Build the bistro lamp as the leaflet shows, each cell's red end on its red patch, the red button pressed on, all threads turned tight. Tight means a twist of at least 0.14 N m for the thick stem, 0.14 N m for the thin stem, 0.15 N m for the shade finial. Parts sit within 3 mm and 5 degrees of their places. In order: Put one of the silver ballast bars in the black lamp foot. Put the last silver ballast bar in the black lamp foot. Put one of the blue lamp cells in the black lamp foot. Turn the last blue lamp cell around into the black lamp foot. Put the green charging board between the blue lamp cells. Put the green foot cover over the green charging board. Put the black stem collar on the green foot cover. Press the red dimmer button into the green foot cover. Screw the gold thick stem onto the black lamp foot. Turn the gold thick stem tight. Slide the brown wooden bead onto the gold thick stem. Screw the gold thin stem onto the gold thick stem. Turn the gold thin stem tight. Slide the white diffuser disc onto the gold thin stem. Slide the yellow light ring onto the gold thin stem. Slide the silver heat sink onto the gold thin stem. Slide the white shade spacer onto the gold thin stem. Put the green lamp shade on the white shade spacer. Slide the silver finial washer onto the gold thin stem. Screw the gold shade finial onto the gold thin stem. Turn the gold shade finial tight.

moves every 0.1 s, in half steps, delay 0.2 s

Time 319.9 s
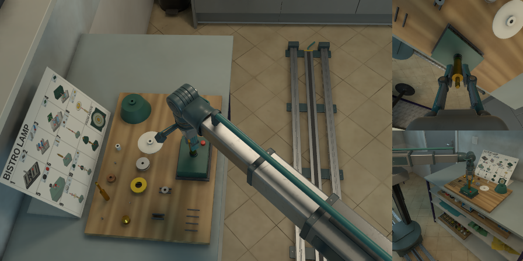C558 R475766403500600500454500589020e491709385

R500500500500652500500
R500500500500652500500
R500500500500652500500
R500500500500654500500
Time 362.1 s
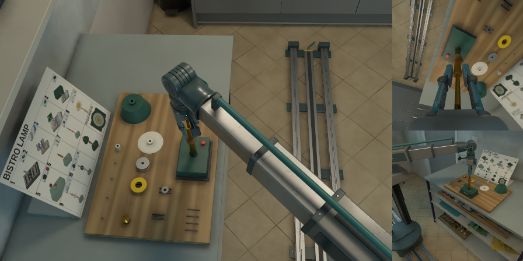C558 R475745403500600500409500459017e491691385

hold
hold
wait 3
R500500500500544500500
R500500500500588500500
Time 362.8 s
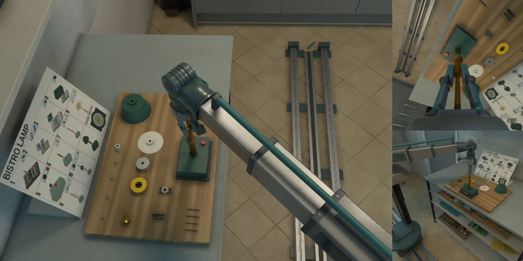C558 R475745403500600500413500450016e491691385

R500500500500624500500
R500500500500638500500
R500500500500642500500
R500500500500644500500
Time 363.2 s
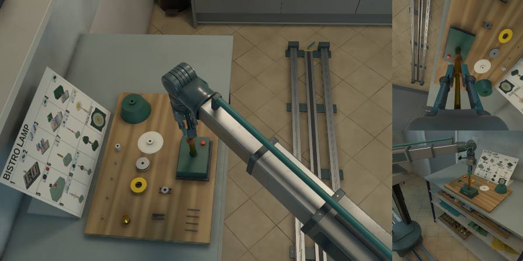C558 R475745403500600500401500484016e491691385

R500500500500644500500
R500500500500644500500
R500500500500644500500
R500500500500646500500
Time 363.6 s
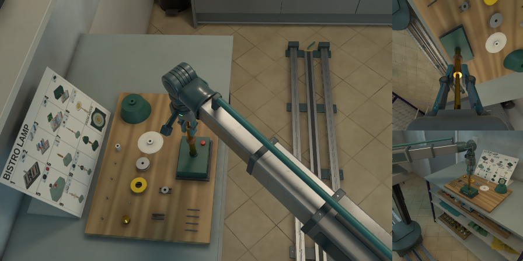C558 R475745403500600500418500558016e491691385

R500500500500646500500
R500500500500646500500
R500500500500644500500
R500500500500644500500
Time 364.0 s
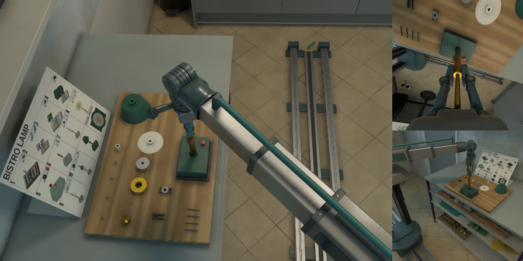C558 R475745403500600500483500599016e492691385

R500500500500644500500
R500500500500644500500
R500500500500644500500
R500500500500646500500
